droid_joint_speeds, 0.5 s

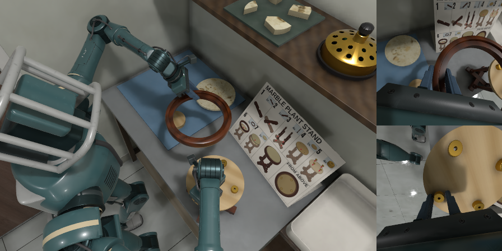R joints 106 47 -97 116 -78 90 -49, 395 -173 228, -1 -1 -100, 88 47 -1, 31. L joints 116 59 -101 122 80 -69 -128, 485 198 301, 56 -16 -81, -25 -97 1, 28. Torso joints 401. Base. Camera 257 -426 1073, 17 53 -83, 95 -31 -1

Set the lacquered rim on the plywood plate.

[-0.11, 0.00, 0.14, 0.00, -0.04, 0.09, -2.22, 0.72, 0.00, 0.00, 0.00, 0.00, 0.00, 0.00, 0.00, 1.00, 0.000, 0.000, 0.000, 0.000]
